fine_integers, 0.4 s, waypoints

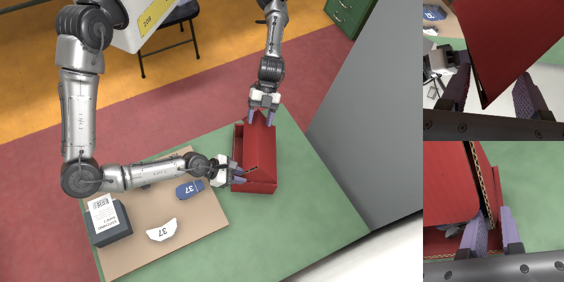R 502 -237 131, 79 36 -50, 42 -91 0, 20. L 477 -50 200, 19 -68 -71, 91 40 -15, 56. Base. Camera 591 -613 1108, -22 41 -89, 88 47 0
50225,-23666,13094,-24869,-5495,-14428,2034,47695,-4969,19990,12931,21190,-7030,5619,0,0,0

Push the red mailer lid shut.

44739,-26300,16537,-24874,-5498,-14423,2034,47591,-4921,19692,13024,21134,-6746,5569,-13,-6,-3
